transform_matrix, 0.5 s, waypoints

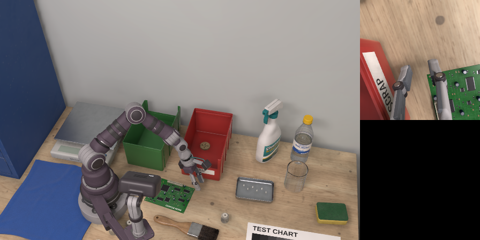R 314 -120 37, 21 -27 -94, -78 -63 0, 25. Camera -170 -909 1275, 33 62 -71, 86 -50 -4
matrix: 0.589 -0.779 0.214 0.314 -0.731 -0.627 -0.269 -0.120 0.344 0.002 -0.939 0.037; gripper: 0.025

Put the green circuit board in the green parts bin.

matrix: 0.589 -0.791 0.164 0.278 -0.760 -0.611 -0.220 -0.091 0.275 0.005 -0.962 0.040
